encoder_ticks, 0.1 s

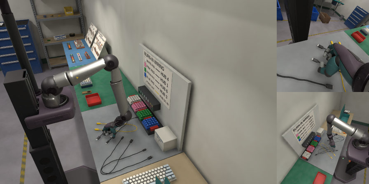R joints 5 75 -16 96 -144 -56 12, 326 -73 831, -19 -13 -97, -58 82 0, 11, tips 18 29 106, 18 65 108, 6 43 74, -10 40 66, -22 39 60. Torso joints 855. Base. Camera 150 -1076 1838, 31 78 -54, 92 -38 -2
2110,2900,1871,3136,410,1415,2181,11,18,29,106,18,65,108,6,43,74,-10,40,66,-22,39,60,855,0,0,2048

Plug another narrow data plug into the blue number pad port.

2106,2920,1868,3126,417,1422,2173,11,18,28,106,18,65,108,6,44,73,-10,40,66,-21,40,59,856,0,0,2048
